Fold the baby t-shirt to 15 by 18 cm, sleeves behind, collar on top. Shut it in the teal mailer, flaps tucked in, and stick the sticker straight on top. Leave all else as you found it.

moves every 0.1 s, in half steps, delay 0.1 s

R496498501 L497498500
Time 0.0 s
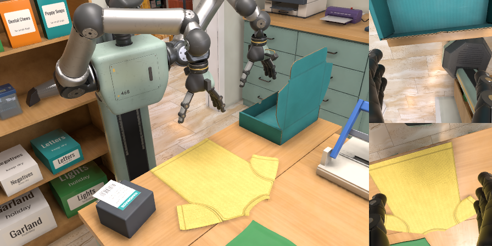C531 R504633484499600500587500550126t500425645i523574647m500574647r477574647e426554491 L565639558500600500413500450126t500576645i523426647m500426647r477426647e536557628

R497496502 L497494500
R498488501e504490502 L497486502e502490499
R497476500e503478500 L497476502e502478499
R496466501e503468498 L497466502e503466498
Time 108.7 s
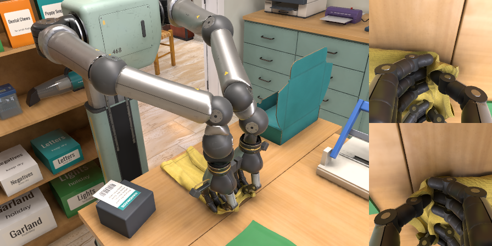C531 R514672417504600509436495576000t500493642i523506643m500510645r477507644e447576440 L532670432491600497565504424001t500508642i523495643m500489646r477495644e520572504

R493504508t500508496i500499500r500498499 L494504509t500492497m500508498
R492504506t500509496 L494504509
R493506508 L494504509r500502500
R495504506r500498500 Lt500491496i500501500
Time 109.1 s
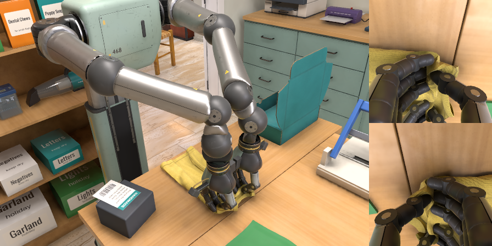C531 R513672418504600509436495576000t500493642i523505643m500510645r477506644e446575439 L532670432491600497565504424001t500508642i523496643m500489646r477496644e521571505

Rm500493498
Lm500509497
Ri500499500
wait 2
R495500504499500498500 L499500506
R495494504 L498494507497500500500
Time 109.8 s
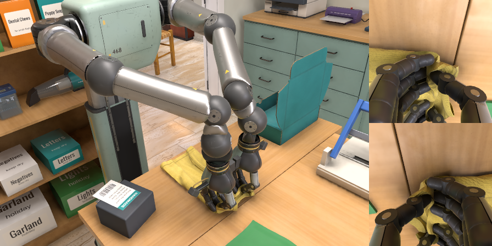C531 R513671418504600509436496576000t500493642i523505643m500510646r477505644e445575438 L532670433490599497565504424001t500508642i523496643m500489646r477496644e521570505

R495486504499500498500r500498499 L498486507496502498500
R495478506498500497500t500509496i500499500 L498478507496502498500t500491496i500502500r500502499
R493474508496500495500m500492497 L496474508496500498500
R493472508498500494500m500491497 L494472509494500499500t500491496
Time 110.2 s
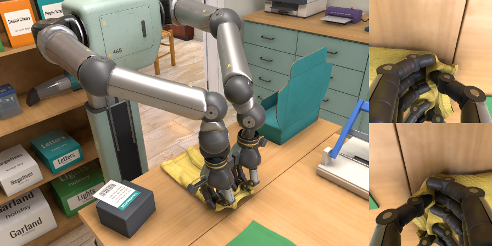C531 R513668418506600508435498576000t500494642i523504643m500511646r477505644e442574435 L531667433492600495565502424001t500507642i523496644m500488646r477497644e525567507

R492470509498500494500i500498500 L494472509493500498500m500510497
R493470510495500494500t500509496r500498499 L493470510495500496500
R490472513494500495500 L490472513495500496500t500491496
R488472514496500495500 L489472516493500498500t500491496i500501500m500511496
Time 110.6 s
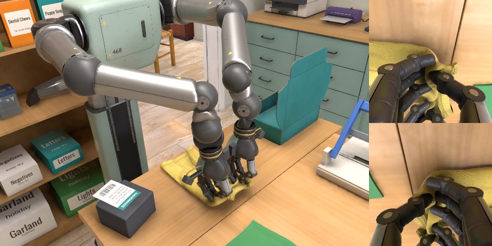C531 R511662420511599505435503576000t500495642i523503644m500511646r477505644e435570430 L530661434494599491565497424001t500506642i523497644m500488647r477498644e531562512

R486474515496500495500m500490497r500497500 L488474517493500498500m500512496r500502500
R488476517496500495500e479482488 L488476517495500496500i500502500
R488480517496500495500i500499500e482476493 L488480517496500498500t500491496
R486482515498500497500t500509496m500489496e485480494 L489482516496500498500
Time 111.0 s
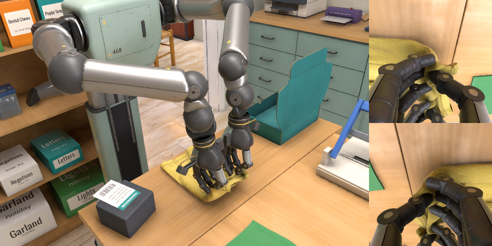C531 R509657423514599502436508576000t500495642i523503644m500512647r477503644e428567427 L528656437496599486565492424001t500506642i523497644m500487647r477498644e537557517

R490486513r500498499 L490486513m500513495r500502499
R493488510499500498500 L491490512t500491495i500502499
R495494506t500510495i500499500m500488496r500498499 L496496508
L500496503499500498500
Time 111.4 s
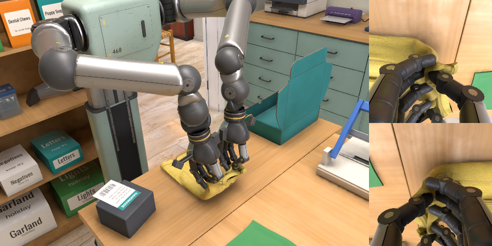C531 R507654425516599500436510576000t500496642i523502644m500512647r477503644e425564425 L526653440497599485564490424001t500505642i523498644m500487648r477499643e539554520

Rr500498499 L500498503
Ri500499499
hold
hold
Ri500499500
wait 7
R495494506497500500500 L496494505497500500500
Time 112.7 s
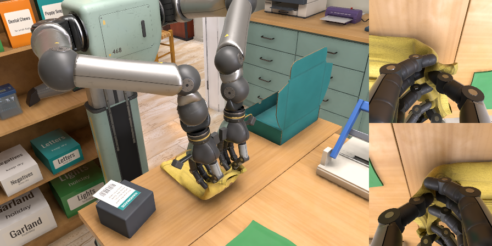C531 R507655425516599500436510576000t500496642i523501643m500512647r477502644e424564425 L526653440498599484564490424000t500505642i523499644m500487648r477499643e539554520

R493488510496500498500 L493488510
R491484514496500495500 L491484514496500498500
R488484514 L488482514495500496500
R488482514496498495500r500498500 L488482514495500496500
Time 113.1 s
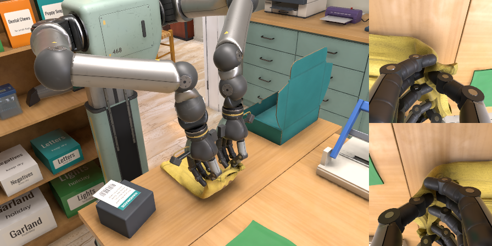C531 R506653426518598498436513576000t500496642i523501643m500512647r477502644e422563424 L525651441498598483564488424000t500505642i523499643m500487648r477499643e541553522

R488482517496498495500 L488484517496502498500
R484482519496500495500 L484484519493500498500
R484482519496500495500 L484482522493500498500
R484482522494500495500 L482480523493500498500
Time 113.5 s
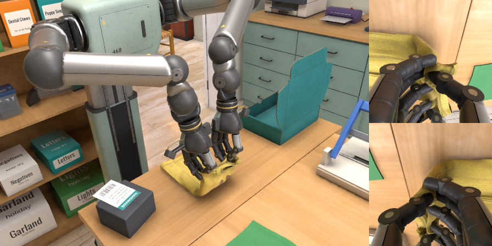C531 R503649429521598496436517575000t500496642i523501643m500512647r477501644e417561423 L522648444501598478564483425000t500505642i523499643m500487648r477499643e544550526

R481484524494500495500 L482484523492500496500
R479486526494498492500 L481488524492500496500
R479490526494498492500 L479488526492500496500
R478494527494500492500 L478492527491502494500
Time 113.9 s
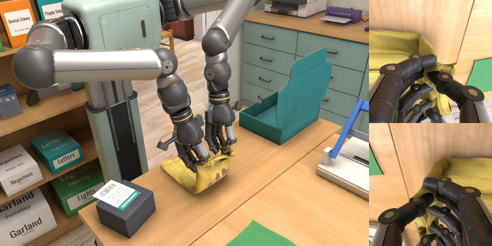C531 R500646434526596492437524574000t500496642i523501643m500512647r477501644e412560421 L518645449503596473563477426000t500505642i523499643m500487648r477499643e547548530

R476496528494500492500 L477496530491502494500
R476500531493498490500 L476500531488500494500
R474504532490498490500 L474504532488500494500e503494508
R472508533490500490500 L472508533488502494500e505500506
